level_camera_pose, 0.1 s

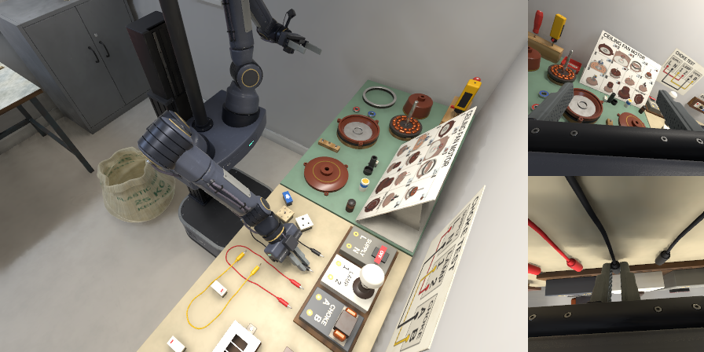R 81 852 326, 61 66 -45, 59 0 81, 10. L 154 594 1065, 72 7 -69, -60 -43 -67, 110. Base. Camera 876, -3 79 61, 100 4 0
R520713331561566455559500581010 L538648516572507431440457433110 B500500500

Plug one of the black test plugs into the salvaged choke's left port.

R519702335561566455559500581000 L538648517572507431439457433110
